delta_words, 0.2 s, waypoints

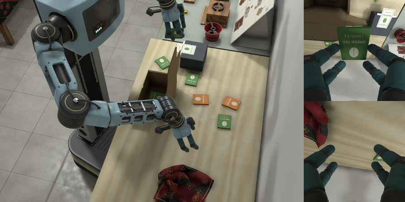R 99 1180 692, 37 93 3, -9 0 100, 68, tips 19 -42 131, 19 42 131, -19 42 131, -19 -42 131. L 67 970 1053, 29 96 0, 14 -5 99, 48, tips 18 31 131, 19 -33 131, -19 -25 130, -19 25 130. Base. Camera 1311, -3 80 59, 100 4 0

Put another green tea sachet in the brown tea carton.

R right 0 open 1i500501500m500500500r500501500 L left 57 down 17 near 33 ccw 1 tipleft 1 close 14t500498499i500503500m500498500r500502500 B500500500
